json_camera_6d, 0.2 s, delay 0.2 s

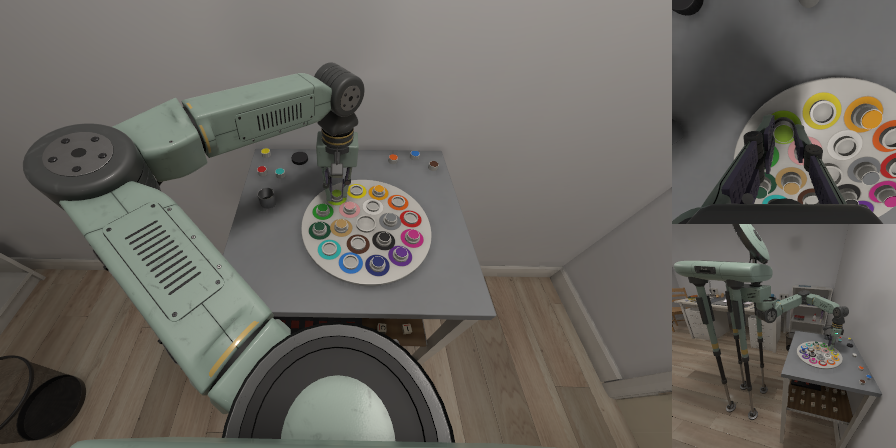R 2 -83 670, 0 60 80, 100 2 -1, 24. Base. Head 1 53. Camera 1324, 0 -60 -80
{"arm": {"position": [0.002, -0.083, 0.670], "rotation": [0.023, -0.798, 0.603, 1.000, 0.021, -0.010], "gripper": 0.024}, "base": [0.000, 0.000, 0.000], "head": [0.016, 0.925]}

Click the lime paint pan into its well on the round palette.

{"arm": {"position": [0.002, -0.073, 0.682], "rotation": [0.023, -0.797, 0.603, 1.000, 0.020, -0.011], "gripper": 0.000}, "base": [0.000, 0.000, 0.000], "head": [0.014, 0.924]}
